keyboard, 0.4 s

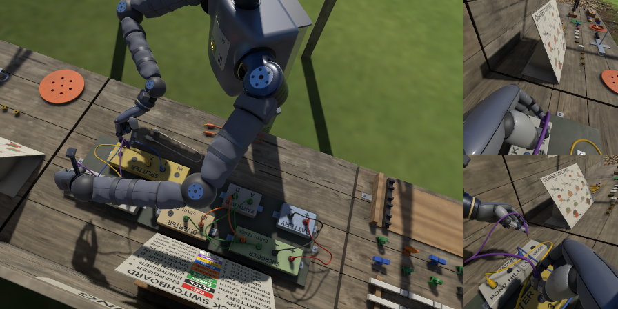R -295 918 469, 3 66 -75, -100 -1 -4, 1, tips 15 37 124, 15 61 126, 7 45 62, -10 43 56, -22 42 51. L -441 912 359, -2 76 66, 97 -15 21, 3, tips 15 -34 124, 16 -58 125, 6 -45 62, -11 -43 56, -22 -42 51. Base. Camera 1081, 8 90 43, 100 -9 0

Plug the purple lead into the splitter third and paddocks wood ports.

R> d4 f51 s12 e1 x1 thumb 1 0 0 index 0 0 -1 L> a11 f58 s8 i2 e1 j5 x3
